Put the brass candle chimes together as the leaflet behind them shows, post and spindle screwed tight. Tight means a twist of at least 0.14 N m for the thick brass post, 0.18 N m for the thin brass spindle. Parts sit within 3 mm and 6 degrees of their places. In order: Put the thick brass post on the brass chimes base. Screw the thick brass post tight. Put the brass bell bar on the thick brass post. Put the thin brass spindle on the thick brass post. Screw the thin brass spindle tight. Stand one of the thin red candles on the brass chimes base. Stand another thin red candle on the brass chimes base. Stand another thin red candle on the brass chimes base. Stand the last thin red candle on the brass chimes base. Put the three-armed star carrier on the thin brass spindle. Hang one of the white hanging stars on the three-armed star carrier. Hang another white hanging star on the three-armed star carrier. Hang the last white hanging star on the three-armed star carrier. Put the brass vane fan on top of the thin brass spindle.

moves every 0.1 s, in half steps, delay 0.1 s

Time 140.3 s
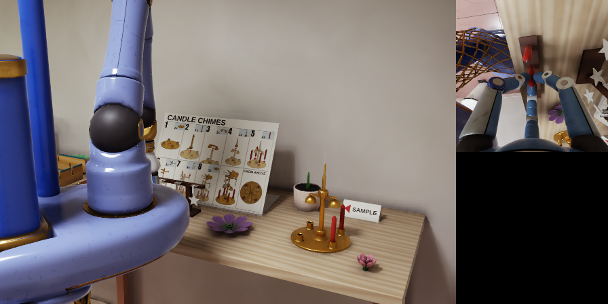C515 R441628583500600501590500544007t500488646i510506646m490506646e442489554

hold
R500496500
R500480500
R506462498
R529450498
R556446498
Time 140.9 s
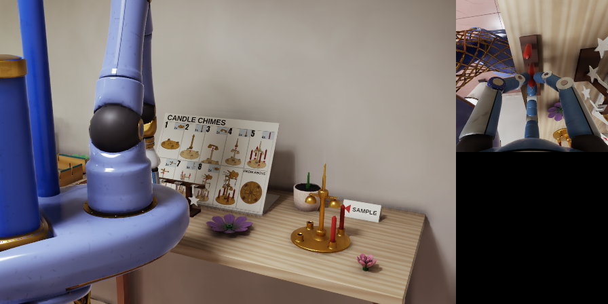C515 R442622583500600501590500544007t500488646i510506646m490506646e444484547

R581456498
R597468497
R604478498
R604482498
R605486495
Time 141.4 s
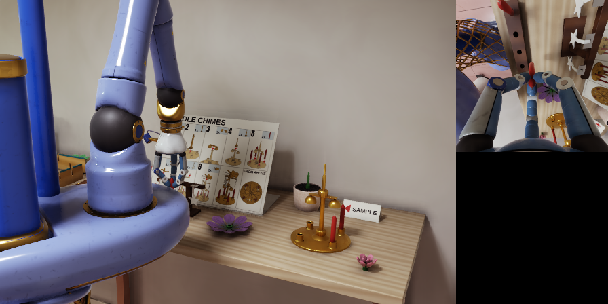C515 R466613582499600501590500544007t500488646i510506646m490506646e455482538

R605488495
R606490497499502498500
R606492497
R606496497
R606498497
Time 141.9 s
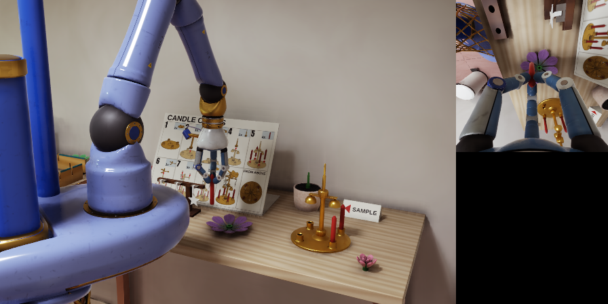C515 R495610581499600500590500543007t500488646i510506646m490506646e467485538

R606500497
R606502497
R604506498
R604510498
R604512498499502498500
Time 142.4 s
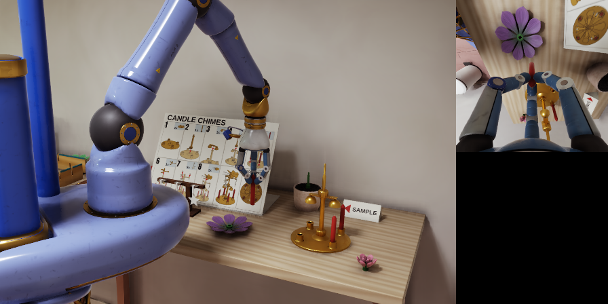C515 R524611580499600500590501543007t500488646i510506646m490506646e482493540

R605514495
R605518495
R601522496
R587526498
R570528497
